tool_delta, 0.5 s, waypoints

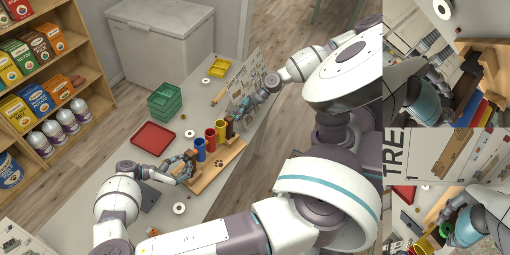R 155 922 847, -69 0 -72, -25 94 24, 0, tips 4 45 153, 40 73 154, 9 54 89. L -82 925 600, 69 0 72, -63 -49 60, 18, tips 21 -36 153, 33 -74 154, 9 -76 154. Base. Camera 1907, -4 76 65, 100 6 0

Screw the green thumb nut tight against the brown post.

R500500500500500500501t514503498i490496498m500500500 L500500500500500500485t501480494i498511496m500509496 B500500500
